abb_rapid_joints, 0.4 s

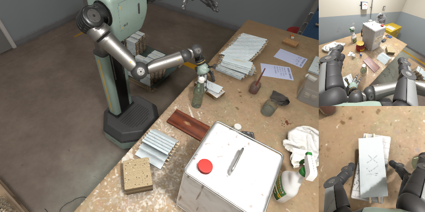R joints 41 -7 -60 74 -2 -84 151, 631 137 56, 58 -2 -81, -1 -100 2, 83, tips 0 -51 145, 23 102 129, 0 50 147, -23 102 129. L joints 88 53 -40 133 -69 -6 -140, 508 64 525, 62 -69 -36, -72 -69 8, 126, tips 0 76 145, 23 -74 147, 0 -74 147, -23 -103 129. Torso joints 760. Camera 910 -822 938, -37 53 -76, 81 58 1
T_ROB_R: MoveAbsJ [40.8,-7.2,-59.8,73.9,-1.7,-83.7,151.3], vmax, fine, tool0;
T_ROB_R: g_MoveTo 83.5;
T_ROB_R: Set_thumb [0.0,-51.3,145.2];
T_ROB_R: Set_index [23.0,102.5,129.1];
T_ROB_R: Set_middle [0.0,49.9,147.0];
T_ROB_R: Set_ring [-23.0,102.5,129.1];
T_ROB_L: MoveAbsJ [87.7,53.5,-39.6,133.4,-68.6,-5.9,-140.4], vmax, fine, tool0;
T_ROB_L: g_MoveTo 126.1;
T_ROB_L: Set_thumb [0.0,75.5,145.0];
T_ROB_L: Set_index [23.0,-74.1,146.5];
T_ROB_L: Set_middle [0.0,-74.1,146.5];
T_ROB_L: Set_ring [-23.0,-102.9,128.9];
Set_torso [760.0];

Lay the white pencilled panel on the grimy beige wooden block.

T_ROB_R: MoveAbsJ [40.7,-7.1,-60.2,73.7,-1.4,-83.3,151.4], vmax, fine, tool0;
T_ROB_R: g_MoveTo 84.1;
T_ROB_R: Set_thumb [0.0,-51.3,145.4];
T_ROB_R: Set_index [23.0,102.0,129.1];
T_ROB_R: Set_middle [0.0,50.2,147.0];
T_ROB_R: Set_ring [-23.0,102.0,129.1];
T_ROB_L: Set_thumb [0.0,75.8,144.9];
T_ROB_L: Set_ring [-23.0,-102.8,129.1];
